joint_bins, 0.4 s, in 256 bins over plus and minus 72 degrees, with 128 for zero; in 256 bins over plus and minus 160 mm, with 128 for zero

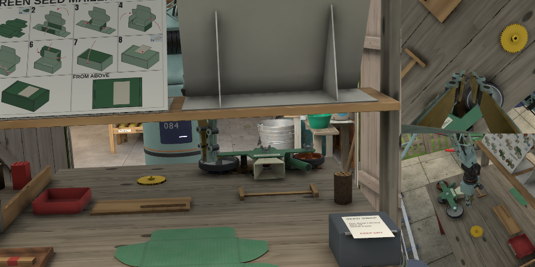R joints -12 43 119 1 19 -116, 675 136 938, -1 0 -100, -80 -60 1, 15. Torso joints 231. Camera 2398 171 1363, -98 -3 -21, -2 100 -5

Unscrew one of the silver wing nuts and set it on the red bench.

128 136 127 129 121 129 1 128
